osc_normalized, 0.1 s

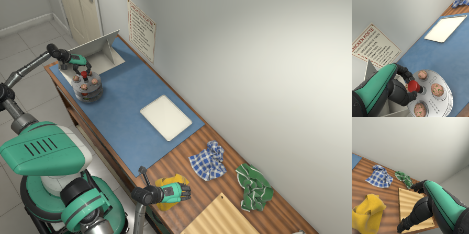R 378 -388 304, 21 -10 -97, 88 -41 24, 96, tips 15 -12 123, 21 106 124, 4 106 125, -13 107 122, -28 104 102. L 439 488 220, 1 -1 -100, -97 25 -2, 27, tips 14 -26 124, 23 -68 125, 7 -67 125, -10 -43 56, -22 -42 50. Base. Camera 116 -484 1354, 42 31 -85, 74 -66 13

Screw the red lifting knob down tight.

[0.000, 0.000, 0.000, 0.000, 0.000, 0.000, -1.00, 0.000, 0.000, 0.000, 0.000, 0.000, 0.000, 0.000, 0.000, 0.000, 0.000, 0.000, 0.000, 0.000, 0.000, 0.000, 0.000, 0.000, 0.000, 0.000, -0.001, -0.065, 0.77, 0.000, 0.000, 0.000, 0.000, 0.000, 0.000, 0.000, 0.000, 0.000, 0.000, 0.000, 0.000, 0.000, 0.000, 0.000, 0.000, 0.000, 0.000]
